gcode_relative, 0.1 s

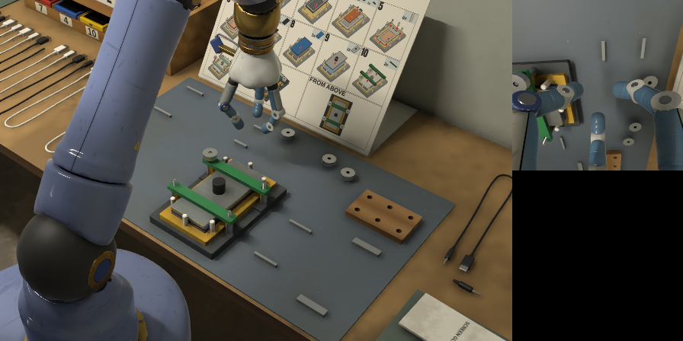R 556 118 86, -1 0 -100, 84 -54 -1, 38, tips 0 -26 146, 24 14 147, -23 14 147. Base. Camera -268 -530 865, 60 47 -65, 63 -78 2

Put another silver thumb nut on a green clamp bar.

G91 G1 X14.3 Y-2.7 Z-2.5 A-0.1 B0.0 C10.4 S37.6
